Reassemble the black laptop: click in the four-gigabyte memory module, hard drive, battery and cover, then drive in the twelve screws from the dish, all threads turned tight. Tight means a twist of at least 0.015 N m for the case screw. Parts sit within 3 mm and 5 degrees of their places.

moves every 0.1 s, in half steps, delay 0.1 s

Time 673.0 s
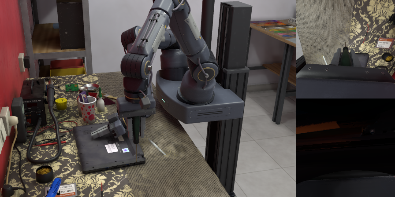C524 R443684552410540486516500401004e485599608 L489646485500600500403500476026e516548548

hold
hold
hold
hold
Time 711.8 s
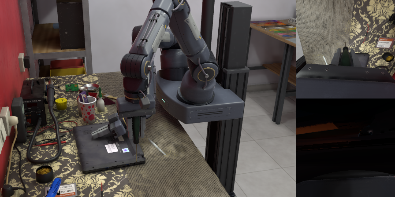C524 R443684552410541486515500401004e496594603 L489646485500600500403500477026e516548548

R500500502500500500510
R500500502500500500505
hold
hold
hold
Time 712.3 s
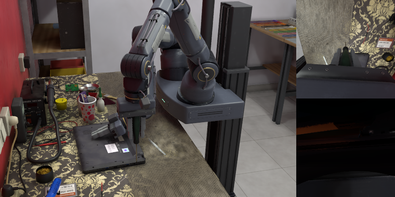C524 R443684552410540486515500401006e496595603 L489646485500600500403500477026e516548548

hold
hold
hold
R502498502
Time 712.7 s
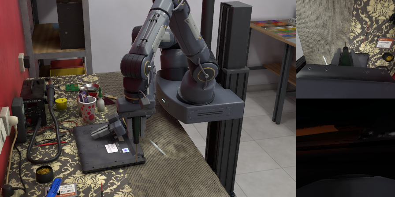C524 R443684552410541486515500401007e496595603 L489646485500600500403500477026e516548548

hold
hold
R500482502
R500464502500500498500
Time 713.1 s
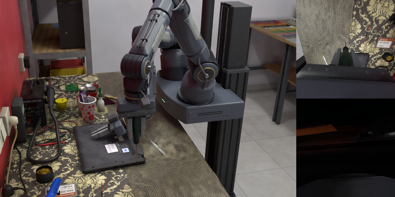C524 R443683552410541486515500401007e496594603 L489646485500600500403500477026e516548548

R503456504502500486500
R507460505505500469500
R509478505508500448500e439448561
R513498504511500433500e420472568
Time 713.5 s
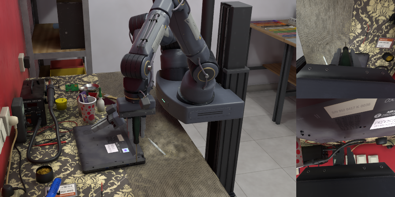C524 R445676552421560488515500401007e489582612 L489646485500600500403500477026e516548548

R513506504512500427500e416498567
R517506503510500427500e418522558
R519504503510500427500
R519504505511500429500
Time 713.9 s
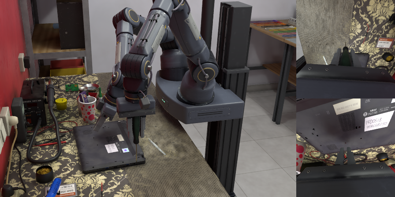C524 R448677552463593495515500401007e472585625 L489646485500600500403500477026e516548548

R519502505510498436500
R517498503506498448500
R511498502503500471500
hold
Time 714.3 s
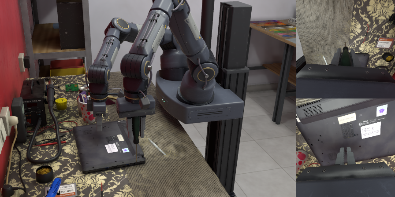C524 R450677553498600499515499401007e466595627 L489646485500600500403500477026e516548548

hold
hold
R501484504 L483502531
R503466506 L463508559
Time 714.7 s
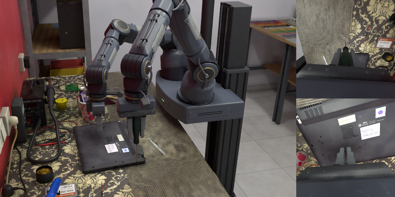C524 R451676553500600500515500401007e466595627 L488646487500600500403500477026e516548549

R507446517 L450510577e481494542
R513438530 L447512582e477496544
R524450557 L445512586e479498546
R536474581 L445512584e481500544
